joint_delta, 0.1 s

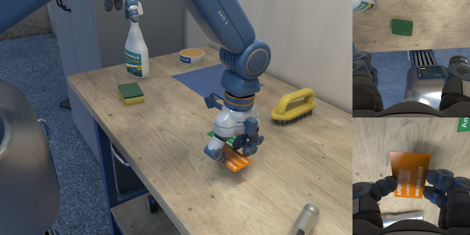R joints 5 48 -14 90 -14 40 -7, 512 -298 68, -2 0 -100, 100 7 -2, 40, tips 0 -32 108, 15 30 110, -15 30 110. L joints -26 24 -14 99 -16 62 111, 460 120 294, 0 0 -100, 0 -100 0, 115, tips 0 72 116, 15 -71 117, -15 -71 117. Torso joints 297. Camera 120 -706 493, 45 73 -52, 85 -52 0

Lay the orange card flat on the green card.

R463549513422504546518485t500503499i500497499m500497499
